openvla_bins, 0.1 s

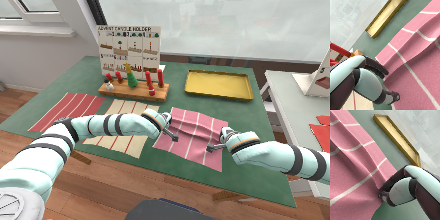R 232 131 507, 6 62 78, 29 -76 58, 0, tips 10 37 102, 14 46 104, 3 46 104. L 9 79 551, 7 62 78, -30 76 -58, 43, tips 13 -13 105, 18 -67 106, 4 -68 105. Base. Head 15 38. Camera 503, -6 -62 -78

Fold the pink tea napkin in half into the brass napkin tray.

128 128 128 128 128 128 0 128 128 128 128 128 128 128 128 128 127 126 125 128 128 128 195 128 128 128 128 128 128 128 128 128 128 128 128 128 128
